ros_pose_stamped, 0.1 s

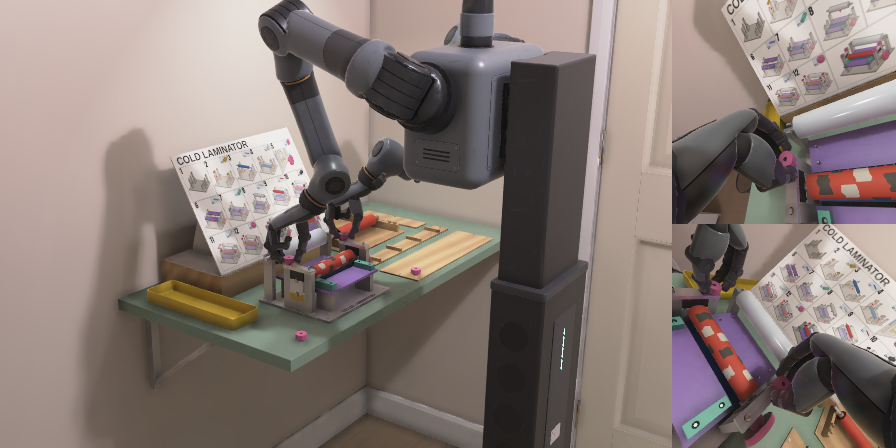R 444 -121 122, 0 0 -100, 92 38 0, 19, tips 17 29 123, 25 63 124, 6 64 124, -13 40 67. L 446 87 123, 0 0 -100, -92 -39 0, 21, tips 17 -28 124, 25 -66 124, 6 -64 124, -13 -40 66. Base. Camera -740 1518 799, 56 -77 -31, -80 -59 0
right_pose: {position: {x: 0.4445, y: -0.1208, z: 0.1223}, orientation: {x: -0.556, y: -0.831, z: 0.001, w: 0.002}}
right_gripper: {position: 0.0186}
right_thumb: {thumb_x: 0.0170, thumb_y: 0.0285, thumb_z: 0.1234}
right_index: {index_x: 0.0250, index_y: 0.0631, index_z: 0.1244}
right_middle: {middle_x: 0.0056, middle_y: 0.0641, middle_z: 0.1241}
right_ring: {ring_x: -0.0131, ring_y: 0.0402, ring_z: 0.0667}
left_pose: {position: {x: 0.4461, y: 0.0871, z: 0.1229}, orientation: {x: 0.833, y: -0.553, z: 0.001, w: 0.002}}
left_gripper: {position: 0.0205}
left_thumb: {thumb_x: 0.0170, thumb_y: -0.0284, thumb_z: 0.1238}
left_index: {index_x: 0.0253, index_y: -0.0665, index_z: 0.1245}
left_middle: {middle_x: 0.0056, middle_y: -0.0644, middle_z: 0.1244}
left_ring: {ring_x: -0.0131, ring_y: -0.0402, ring_z: 0.0663}
base: {forward: 0.0000, left: 0.0000, turn_left: 0.000}

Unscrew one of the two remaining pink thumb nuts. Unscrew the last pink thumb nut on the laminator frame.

right_pose: {position: {x: 0.4449, y: -0.1212, z: 0.1221}, orientation: {x: -0.540, y: -0.842, z: -0.001, w: 0.001}}
right_gripper: {position: 0.0000}
right_thumb: {thumb_x: 0.0230, thumb_y: 0.0723, thumb_z: 0.1000}
right_index: {index_x: 0.0230, index_y: 0.0425, index_z: 0.1154}
right_middle: {middle_x: 0.0056, middle_y: 0.0445, middle_z: 0.1141}
right_ring: {ring_x: -0.0131, ring_y: 0.0402, ring_z: 0.0642}
left_pose: {position: {x: 0.4473, y: 0.0864, z: 0.1228}, orientation: {x: 0.842, y: -0.539, z: 0.001, w: 0.002}}
left_gripper: {position: 0.0000}
left_thumb: {thumb_x: 0.0204, thumb_y: -0.0572, thumb_z: 0.1117}
left_index: {index_x: 0.0238, index_y: -0.0510, index_z: 0.1195}
left_middle: {middle_x: 0.0056, middle_y: -0.0522, middle_z: 0.1184}
left_ring: {ring_x: -0.0131, ring_y: -0.0402, ring_z: 0.0643}
base: {forward: -0.0001, left: 0.0000, turn_left: 0.000}
